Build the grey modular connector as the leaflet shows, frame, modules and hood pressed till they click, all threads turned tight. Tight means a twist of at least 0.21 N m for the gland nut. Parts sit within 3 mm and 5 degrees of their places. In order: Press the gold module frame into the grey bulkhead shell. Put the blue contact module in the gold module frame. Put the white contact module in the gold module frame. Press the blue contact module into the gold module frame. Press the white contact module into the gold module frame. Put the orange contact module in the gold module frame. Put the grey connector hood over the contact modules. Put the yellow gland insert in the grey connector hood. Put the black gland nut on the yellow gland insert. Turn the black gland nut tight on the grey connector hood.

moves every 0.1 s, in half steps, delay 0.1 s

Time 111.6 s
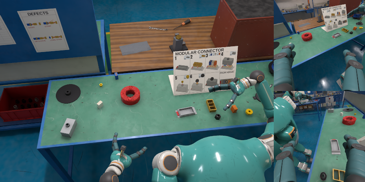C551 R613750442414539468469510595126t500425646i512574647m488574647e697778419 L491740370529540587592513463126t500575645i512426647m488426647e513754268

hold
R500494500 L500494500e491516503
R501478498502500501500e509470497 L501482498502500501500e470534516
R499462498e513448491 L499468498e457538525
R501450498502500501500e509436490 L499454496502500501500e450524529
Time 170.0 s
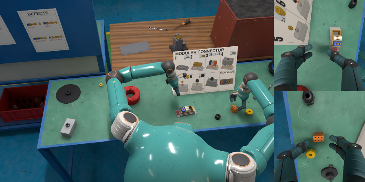C551 R653785456500600500477500597053t500464645i512535646m488535646e657720381 L559770475534594507517501402038t500528645i512473647m488473646e467723454

L434488571503502470500
L435488573505502470500
L435488575506504472500
L435488573504504472500
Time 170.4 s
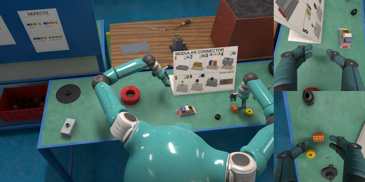C551 R653785456500600500477500597053t500464645i512535646m488535646e657720381 L545767491553584508515500401038t500528645i512473647m488473646e450724447

L435490573503504470500
L436490570505504468500
L446492560503504470500
L458494547504502474500
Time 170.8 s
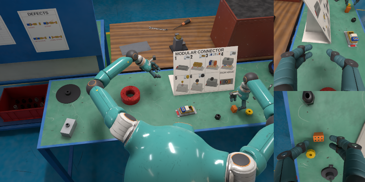C551 R653785456500600500477500597053t500464645i512535646m488535646e657720381 L531764506571570509512500401038t500528645i512473647m488473646e444728442

L474498531504502481500
L485500516503502485500
L496500507
L499500502
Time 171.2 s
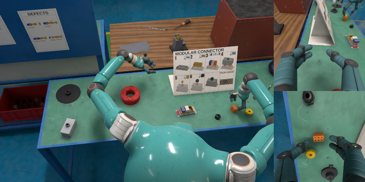C551 R653785456500600500477500597053t500464645i512535646m488535646e657720381 L525763513581558508510500401038t500528645i512473647m488473646e445733441

hold
hold
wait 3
L500498500
hold
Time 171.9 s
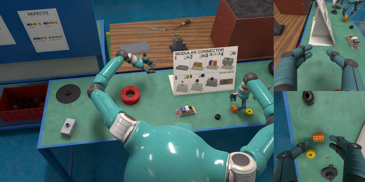C551 R653785456500600500477500597053t500464645i512535646m488535646e657720382 L525763514581557509511500401038t500528645i512473647m488473646e445733441

hold
hold
R501514498
R501528496500502500500
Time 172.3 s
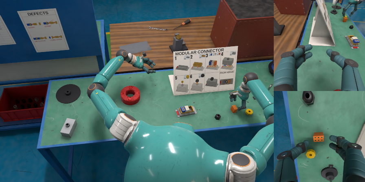C551 R653785456500600500477500597053t500464645i512535646m488535646e657720382 L525763514581557509511500401038t500528645i512473647m488473646e445733441

R501532496
R500526498
R500516500
hold
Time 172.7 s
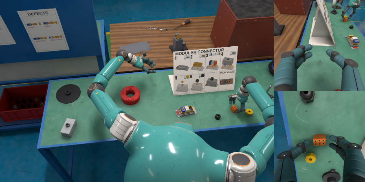C551 R653792455500600500477500597053t500464645i512535646m488535646e657723381 L525763514581557509511500401038t500528645i512473647m488473646e445733441

R500500500
Rt500504500i500496500m500496500
Rt500512500i500488500m500488500
hold
Ri500493500m500493500
